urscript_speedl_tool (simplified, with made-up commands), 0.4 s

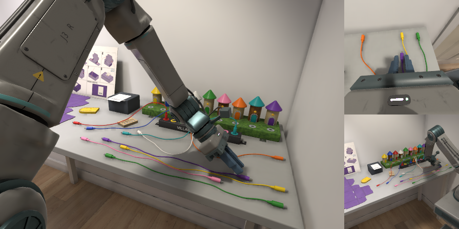R 197 342 451, 70 65 -31, -40 0 -92, 16. Base. Camera 1228, 1 38 92, 100 -3 0

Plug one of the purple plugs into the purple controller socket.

speedl(in_tool([-0.010, -0.001, 0.040, 0.00, 0.00, 0.00]), a=5)
rq_move(218)
set_base([0.000, 0.000, 0.000])
